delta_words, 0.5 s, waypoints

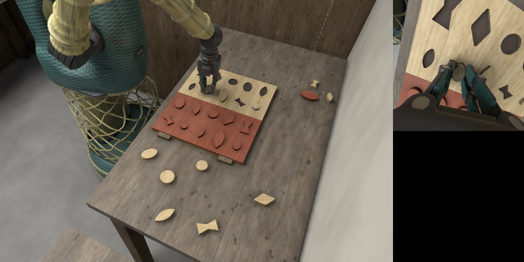R 49 807 876, 0 100 0, 96 0 -29, 25. Base. Camera 852, 0 78 62, 100 0 0

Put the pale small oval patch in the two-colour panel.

R right 1 down 10 away 1 cw 2 close 24 B500500500
